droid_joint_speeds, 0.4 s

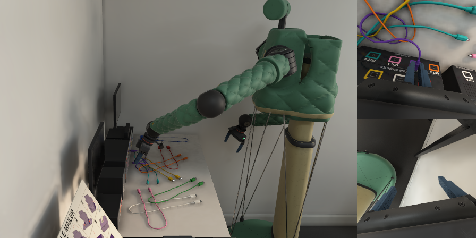R joints -48 9 -12 135 -17 -70 150, 246 -225 -5, 33 -15 -93, 68 -65 35, 110. L joints 72 52 -107 100 42 -54 80, 785 336 83, 44 7 -90, -17 99 0, 11. Torso joints 871. Base. Camera 413 2043 889, 9 -95 -31, -99 -11 4

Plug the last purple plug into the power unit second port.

[0.00, 0.00, 0.00, 0.00, 0.00, 0.01, 0.00, 0.00, -0.07, -0.11, -0.03, -0.21, -0.08, 0.13, 0.04, 1.00, 0.003, 0.000, 0.000, 0.000]
